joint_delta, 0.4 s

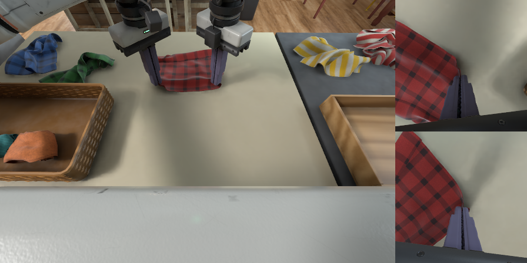R joints 109 13 -112 76 -67 79 -78, 520 -58 805, 0 0 -100, -71 -70 0, 2. L joints 91 27 -83 83 89 -98 -79, 519 129 805, 0 0 -100, -70 71 0, 3. Torso joints 193. Base. Head 0 60. Camera 137 0 1145, 50 0 -87, 0 -100 0

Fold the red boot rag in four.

R500516497526494491509532 L493517500522497504505531 B500500500
